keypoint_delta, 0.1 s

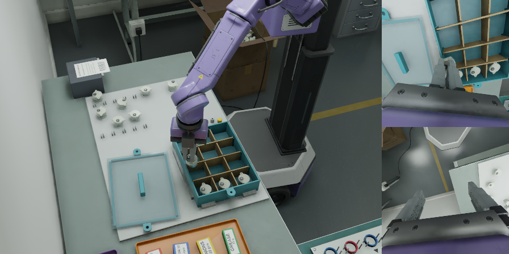R 32 762 1396, 0 100 0, 20 0 -98, 94. L 5 925 759, 0 100 0, 100 0 -9, 9. Base. Camera 1036, 1 73 68, 100 -1 0

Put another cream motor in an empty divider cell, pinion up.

R500500500 L518511488491500506510501495 B500500500
